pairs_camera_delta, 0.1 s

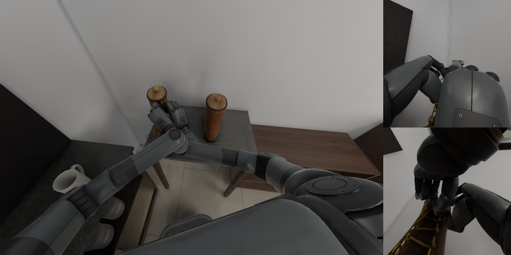R -129 -111 635, -65 -65 39, 19 -64 -74, 0, tips 17 35 107, 25 57 108, 6 44 72, -13 40 64. L -158 -95 628, -25 -47 85, 67 55 50, 0, tips 16 -40 108, 24 -50 109, 6 -45 65, -13 -42 58. Base. Camera 629, 0 -65 -76

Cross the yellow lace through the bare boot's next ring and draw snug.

R: position x=-3 y=-2 z=+2 rotation rx=-0.1 ry=+0.0 rz=+0.0 grip=+2 thumb thumb_x=+0 thumb_y=-2 thumb_z=+1 index index_x=+0 index_y=+2 index_z=+1 middle middle_x=+0 middle_y=+0 middle_z=+3 ring ring_x=+0 ring_y=+0 ring_z=+3 | L: position x=+0 y=+0 z=+0 thumb thumb_x=+1 thumb_y=-5 thumb_z=-3 index index_x=-1 index_y=+4 index_z=-3 middle middle_x=+0 middle_y=+0 middle_z=+0 ring ring_x=+0 ring_y=+0 ring_z=+0 | base forward=+0 left=+0 turn_left=+0.0
